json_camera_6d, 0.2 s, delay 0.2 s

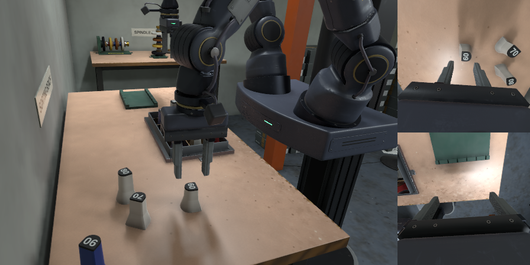R -113 -304 1109, -5 91 41, -35 -40 85, 110. L -13 70 553, -5 91 41, -96 7 -26, 43. Base. Camera 364, 5 -91 -41
{"right": {"position": [-0.113, -0.304, 1.109], "rotation": [-0.937, 0.099, -0.336, -0.346, -0.399, 0.849], "gripper": 0.110}, "left": {"position": [-0.013, 0.070, 0.553], "rotation": [0.264, 0.408, -0.874, -0.963, 0.067, -0.260], "gripper": 0.043}, "base": [0.000, 0.000, 0.000]}

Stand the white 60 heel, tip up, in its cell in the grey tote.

{"right": {"position": [-0.113, -0.304, 1.109], "rotation": [-0.937, 0.099, -0.335, -0.346, -0.399, 0.849], "gripper": 0.110}, "left": {"position": [-0.014, 0.077, 0.538], "rotation": [0.264, 0.406, -0.875, -0.963, 0.068, -0.260], "gripper": 0.043}, "base": [0.000, 0.000, 0.000]}
